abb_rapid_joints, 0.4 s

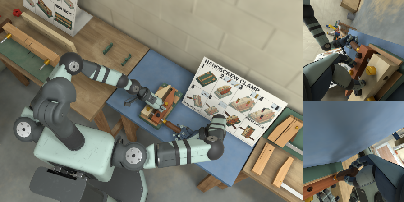R joints 99 71 39 78 75 -81 36, 314 -344 907, 33 95 -1, -81 27 -52, 22, tips 14 22 104, 20 56 105, 5 57 105, -8 36 47. L joints 118 -14 49 92 1 -5 -88, 397 -220 939, 30 -16 -94, 35 94 -5, 48, tips 13 -9 104, 20 -69 105, 6 -70 105, -8 -34 55. Torso joints 748. Base. Camera -132 -337 2215, 39 11 -91, 27 -96 0
T_ROB_R: MoveAbsJ [98.8,71.5,39.1,78.1,75.4,-80.9,36.0], vmax, fine, tool0;
T_ROB_R: g_MoveTo 22.4;
T_ROB_R: Set_thumb [14.1,21.6,104.2];
T_ROB_R: Set_index [19.7,56.1,105.0];
T_ROB_R: Set_middle [5.3,57.1,105.0];
T_ROB_R: Set_ring [-8.4,36.2,47.0];
T_ROB_L: MoveAbsJ [117.7,-14.5,49.3,91.7,0.5,-5.2,-88.0], vmax, fine, tool0;
T_ROB_L: g_MoveTo 48.2;
T_ROB_L: Set_thumb [12.9,-8.6,104.0];
T_ROB_L: Set_index [20.1,-69.2,105.2];
T_ROB_L: Set_middle [5.7,-69.6,105.2];
T_ROB_L: Set_ring [-8.2,-33.6,55.4];
Set_torso [747.9];
Set_base [0.0,0.0,0.0];

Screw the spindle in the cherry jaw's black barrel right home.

T_ROB_R: MoveAbsJ [99.7,85.5,51.5,89.3,68.7,-63.5,39.0], vmax, fine, tool0;
T_ROB_R: g_MoveTo 25.6;
T_ROB_R: Set_thumb [14.2,21.4,103.5];
T_ROB_R: Set_index [20.0,59.2,105.1];
T_ROB_R: Set_middle [5.7,60.0,105.0];
T_ROB_R: Set_ring [-8.4,34.7,47.0];
T_ROB_L: MoveAbsJ [117.4,-14.8,49.0,91.6,0.8,-5.0,-88.1], vmax, fine, tool0;
T_ROB_L: g_MoveTo 47.6;
T_ROB_L: Set_thumb [14.9,-9.8,104.7];
T_ROB_L: Set_index [20.1,-68.9,105.0];
T_ROB_L: Set_middle [5.7,-69.8,105.2];
T_ROB_L: Set_ring [-8.2,-33.7,54.9];
